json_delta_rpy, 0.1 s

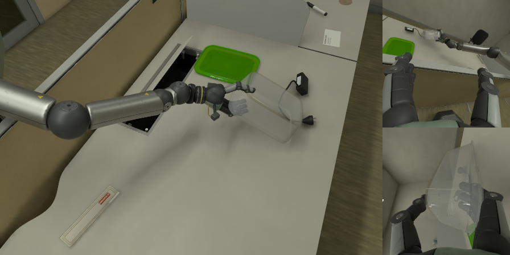R 882 -410 164, 93 -29 -20, -20 3 -98, 61, tips 0 -44 145, 23 34 145, 0 35 145, -23 33 145. L 503 106 376, 44 -85 -29, -78 -52 35, 126, tips 0 76 145, 23 -74 147, 0 -74 147, -23 -74 147. Camera 509 -964 910, 17 55 -81, 94 -33 -3

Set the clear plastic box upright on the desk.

{"right": {"position": {"x": -10.4, "y": 2.1, "z": -0.4}, "rotation": {"roll": 0.0, "pitch": -0.1, "yaw": -0.5}, "grip": 0.36}}
